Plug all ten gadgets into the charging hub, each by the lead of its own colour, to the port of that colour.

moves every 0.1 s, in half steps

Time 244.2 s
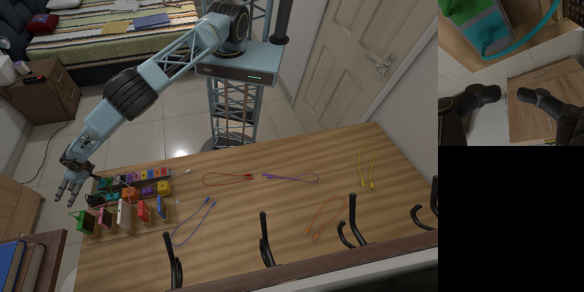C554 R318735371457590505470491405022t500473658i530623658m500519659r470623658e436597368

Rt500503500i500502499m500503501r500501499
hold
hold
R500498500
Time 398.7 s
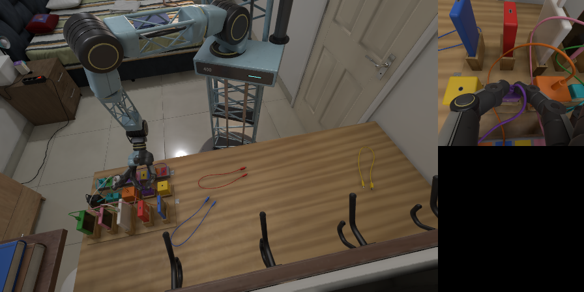C554 R403729360506566425401494488003t500487677i530625657m500513679r470620661e415571390

Rt500531480i500493506m500454467r500496503
Ri500493506m500454467r500494505
Rt500532481i500492506m500453467r500495504
Rt500531482i500492506r500496503
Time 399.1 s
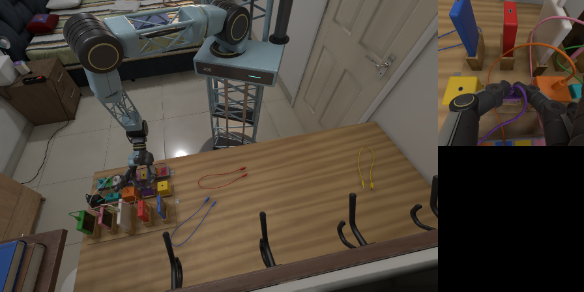C554 R403730360506566425401494488000t500488675i530615665m500512678r470612668e415571390

Ri500492506
Ri500506495m500453468r500507494
Ri500513489r500508494
Ri500512490
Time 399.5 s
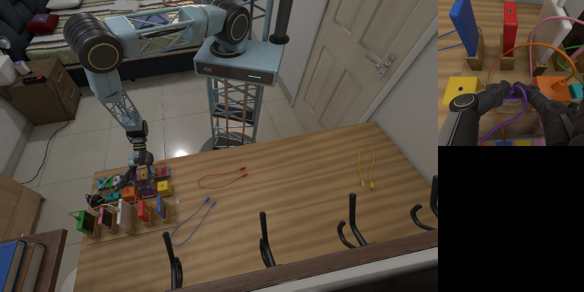C554 R403730360506566425401494488000t500488675i530620661m500512678r470614666e415571390

Ri500509492r500507494
Rr500507494
Rr500507494
hold
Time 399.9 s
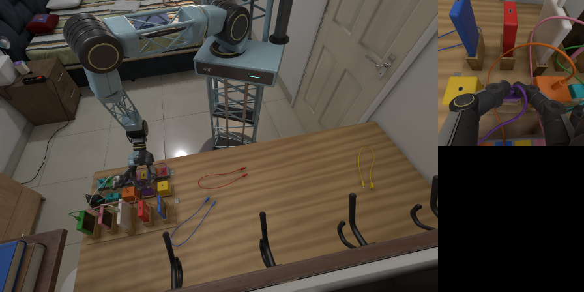C554 R403730360506566425401494488000t500488675i530626656m500512678r470620661e415571390

hold
hold
hold
R502504499
R503510498
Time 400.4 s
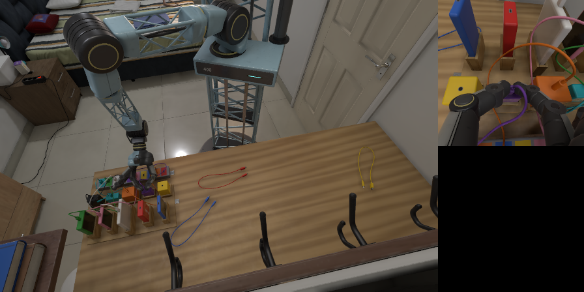C554 R403730360506566425401494488000t500488675i530626656m500512678r470624658e415571390

R502512499
R500516497
hold
hold
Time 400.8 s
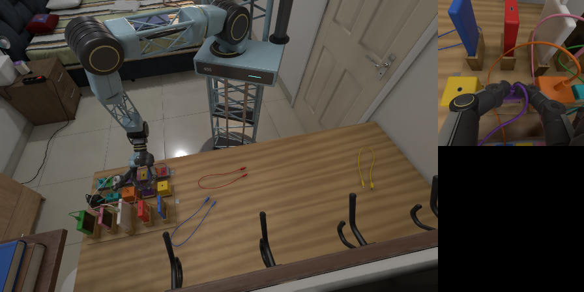C554 R403731359506565425401494488000t500488675i530626656m500512678r470624658e415573390

hold
R500512500
R500514500
hold
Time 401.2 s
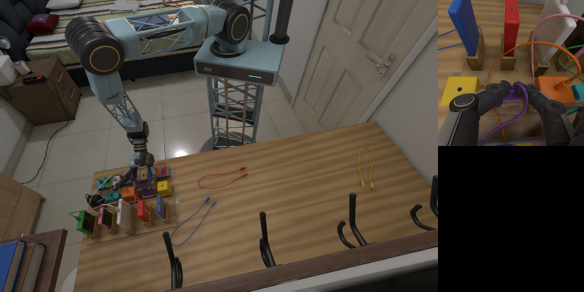C554 R403731359506565424401494487000t500488675i530626656m500512678r470624658e415573390

hold
R501510502
R504508502
R506510501
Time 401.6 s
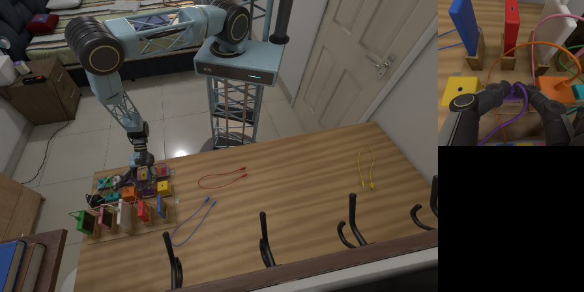C554 R403731359506565425401494488000t500488675i530626656m500512678r470624658e415573390

R506512501
hold
R504512502
hold
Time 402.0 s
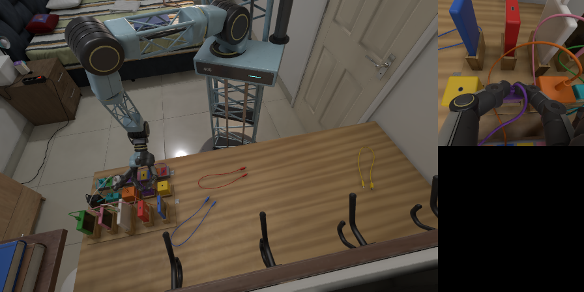C554 R403731359505565424401494488000t500488675i530626656m500512678r470624658e415573389

hold
R503506500t500516492m500474487r500501499
R503502500t500501500m500499500r500501500
R501500502t500499500m500500501
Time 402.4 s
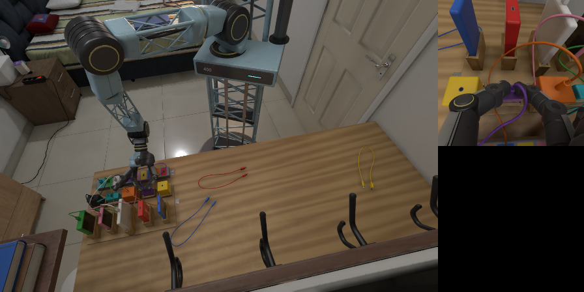C554 R404731359505566425401494488003t500488675i530626656m500514678r470624658e415572389

R501496504m500499500
R500492510t500499499m500499499e503494498
R499486516m500499499r500499501
R500472523t500496500m500504499
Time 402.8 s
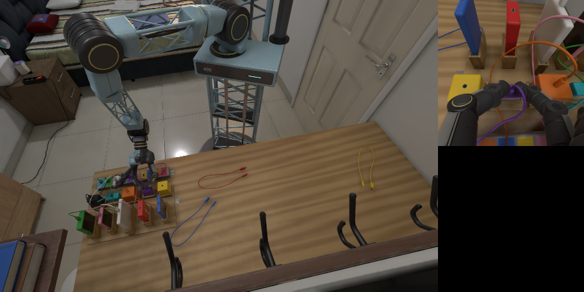C554 R404729362506566425401494488006t500486675i530626656m500515679r470624657e415571390

R498460527t500490500i500499501m500508499r500501500
R498452524
R501450517t500493500m500504500
R500448513
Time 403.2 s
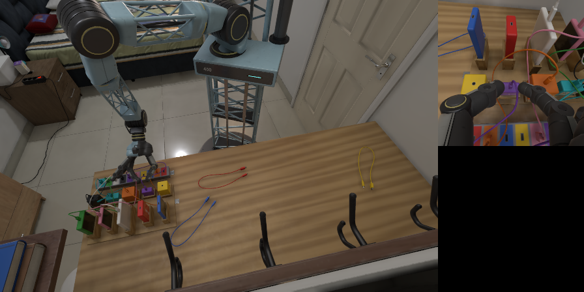C554 R403718367505566425401494488022t500477675i530625656m500522678r470623658e415562393

R500450513
R499468508r500502498
hold
hold
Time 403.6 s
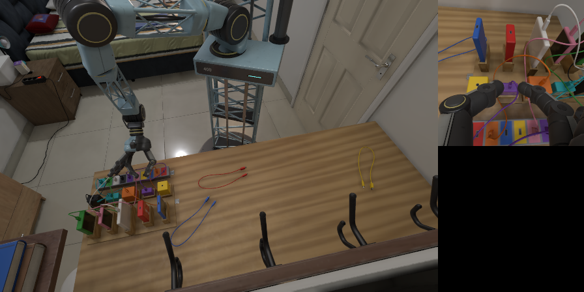C554 R403712368505566425401494488022t500476675i530625656m500522678r470623659e417555395

hold
R502506516t500501500m500499500r500502498
R506514534t500504500m500496500e490518503
R510526555
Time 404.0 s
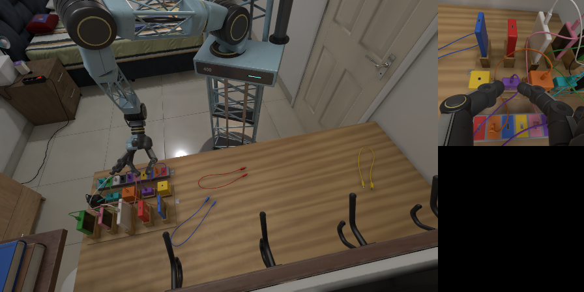C554 R404714373506566425401494488019t500478675i530625656m500520678r470622659e415557395

R514536570t500502500i500499501m500496499r500502498
R515544587t500510496i500495505m500483493r500499500
R514548593t500501500i500500501m500499500r500503497
R514550580t500505498i500497502m500492497r500502498e460564531
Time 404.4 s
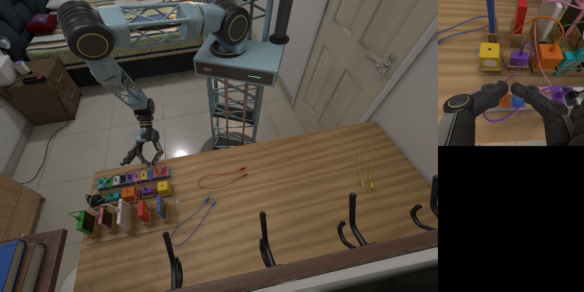C554 R407724392505566425401494488005t500483674i530623658m500511675r470619662e406568402

R512546561t500497502i500502498m500508503r500503497e472562522
R507540535i500503497m500506502r500503497
R502532516i500503497r500503497
R501518504i500505496r500503497
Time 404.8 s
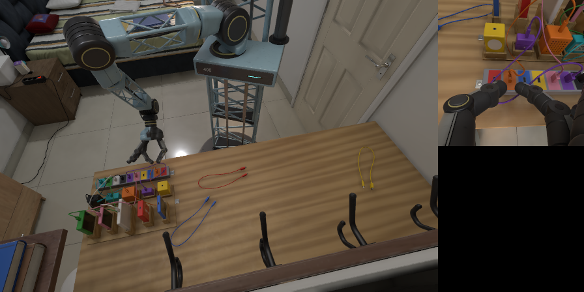C554 R408732398506565425401495488012t500481675i530621661m500517677r470617663e402579405

R501506502r500503497
Ri500503497
Ri500504497r500505496
R500502497r500506495
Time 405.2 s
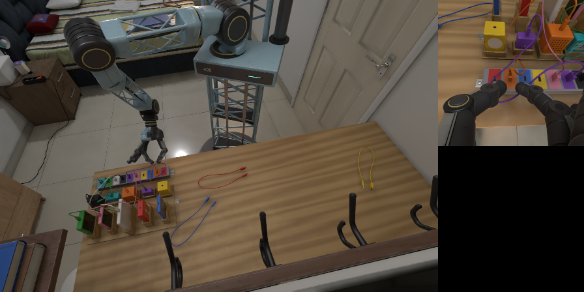C554 R408732398506566425401495488013t500481675i530623659m500517678r470617664e401580405

R500510487
R502520476i500501499r500505496
R502524473r500505496
R503522475r500505496
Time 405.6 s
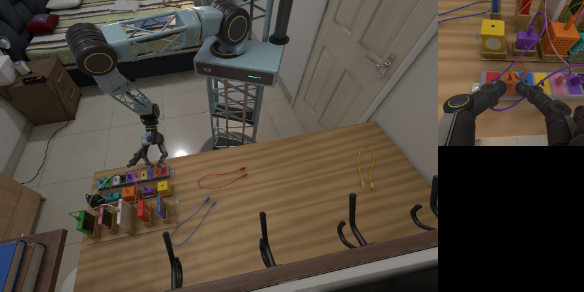C554 R408736394506566425401495488013t500481675i530625657m500517678r470622660e402582404

R503516480r500503497
R501512484
hold
hold
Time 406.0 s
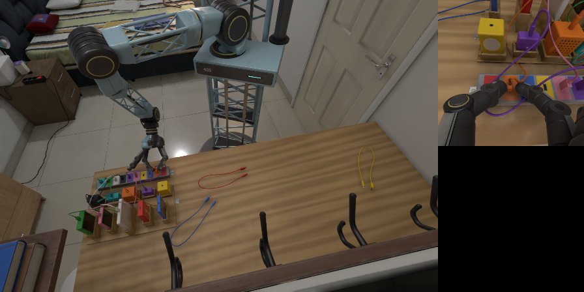C554 R409739391506566425401495488013t500481675i530624657m500517678r470624657e403584402

hold
R500500500
Rt500501500m500499500
Rt500504500m500496500
hold
Rt500504500m500496500
Rt500499500m500496500
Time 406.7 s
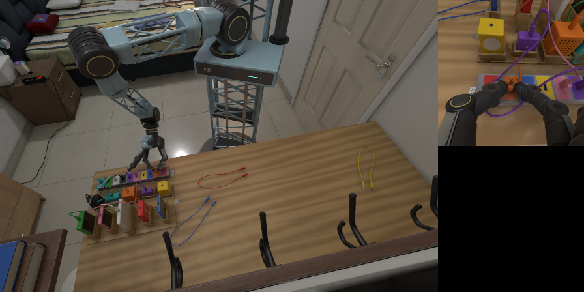C554 R409739391506566425401495488007t500483676i530624657m500514678r470624657e403584402

Rm500496500
Rt500506498i500499501m500491497r500499501
Rt500520492i500494505m500473486r500494505
Rt500531484i500493506m500459473r500493506
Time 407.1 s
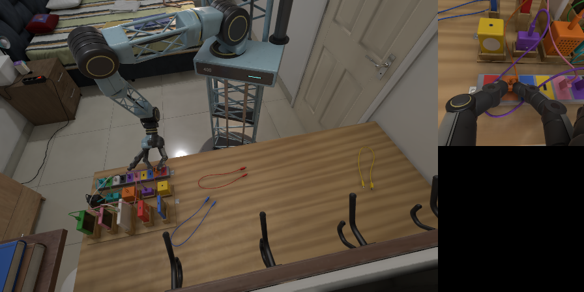C554 R408739391506566425401495488004t500484675i530623658m500511678r470623658e403584402

Rt500532482i500492506m500455469r500492506
Rt500531482i500492506r500492506
Ri500492506r500492506
Ri500492505r500492505
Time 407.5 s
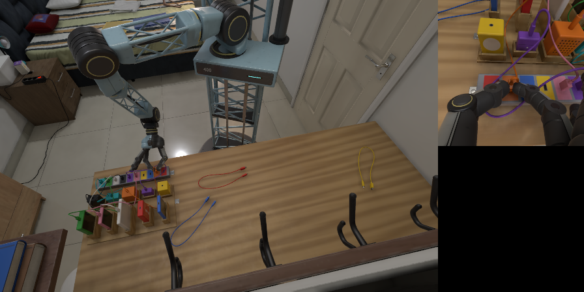C554 R409739391506566425401495488002t500486675i530613666m500511677r470613666e403584402

Ri500492505r500492505
Ri500492505r500492505
Ri500492505r500492505
Ri500492505r500492505
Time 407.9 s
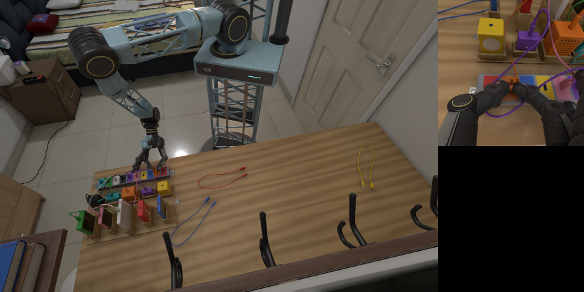C554 R409739391506566425401495488002t500486675i530607670m500511677r470604672e403584402

Ri500492505r500493504
R501498502
hold
hold
Ri500514490r500515491
